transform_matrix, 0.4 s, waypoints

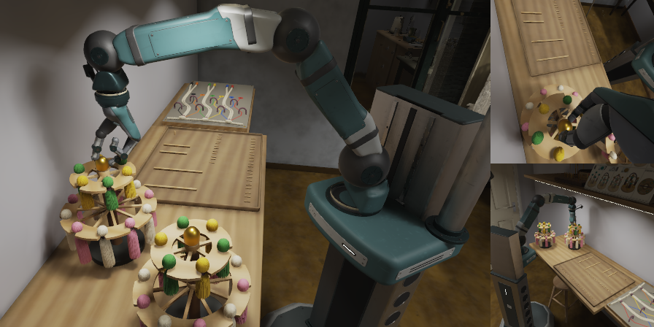R 607 -238 274, 61 1 -80, -80 -2 -61, 11, tips 15 28 125, 15 65 125, 7 43 68. Base. Camera 619 462 658, -40 -76 -51, -90 44 6
matrix: 0.024 -0.795 0.606 0.607 -1.000 -0.020 0.012 -0.238 0.003 -0.606 -0.795 0.274; gripper: 0.011; thumb: 0.015 0.028 0.125; index: 0.015 0.065 0.125; middle: 0.007 0.043 0.068
base: 0.000 0.000 0.000

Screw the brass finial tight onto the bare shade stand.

matrix: -0.215 -0.781 0.587 0.607 -0.977 0.172 -0.129 -0.236 0.000 -0.601 -0.799 0.271; gripper: 0.000; thumb: 0.016 0.036 0.123; index: 0.016 0.059 0.124; middle: 0.007 0.044 0.069
